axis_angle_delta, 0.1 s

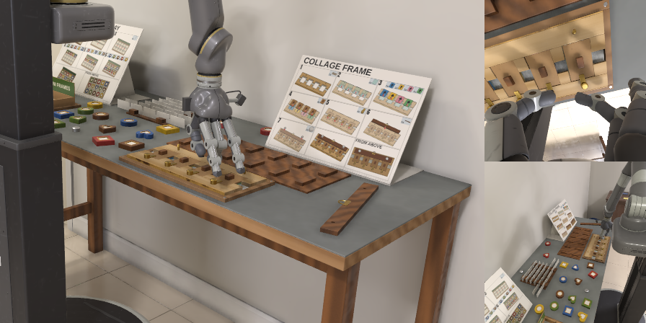R 188 -361 69, -1 -1 -100, -41 -91 1, 32, tips 0 -29 159, 30 115 164, 0 27 161, -30 115 165. Base. Camera -941 -1239 539, 78 54 -32, 58 -81 6

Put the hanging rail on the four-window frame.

position: 1.4 -5.1 0.0; rotation: 0.00 0.00 -1.00 21.5; gripper: 4.7; thumb: 0.0 -0.8 -0.1; index: 0.0 0.8 -0.6; middle: 0.0 0.8 0.0; ring: 0.0 1.0 -0.7
